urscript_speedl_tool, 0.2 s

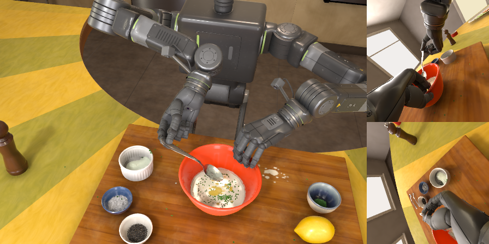R -29 515 493, -15 9 -98, -51 85 16, 0, tips 14 41 124, 24 52 124, 6 53 125, -10 43 56, -22 42 51. L 151 597 518, -34 93 -16, 84 37 39, 0, tips 17 -42 124, 22 -56 126, 4 -51 125, -13 -48 122, -28 -50 109. Camera 720, 1 68 73, 100 -1 0

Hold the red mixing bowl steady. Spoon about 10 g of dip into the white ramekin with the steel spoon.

speedl(in_tool([-0.068, 0.025, 0.008, -0.07, 0.01, -0.52]), a=5) # right
rq_move(255) # right
set_thumb([0.000, 0.000, 0.000]) # right
set_index([0.000, 0.000, 0.000]) # right
set_middle([0.000, 0.000, 0.000]) # right
set_ring([0.000, 0.000, 0.000]) # right
set_little([0.000, 0.000, 0.000]) # right
speedl(in_tool([0.000, 0.000, 0.000, 0.00, 0.00, 0.00]), a=5) # left
rq_move(254) # left
set_thumb([0.000, 0.000, 0.000]) # left
set_index([-0.003, 0.004, -0.005]) # left
set_middle([0.000, 0.000, 0.000]) # left
set_ring([0.000, 0.000, 0.000]) # left
set_little([0.000, 0.000, 0.000]) # left
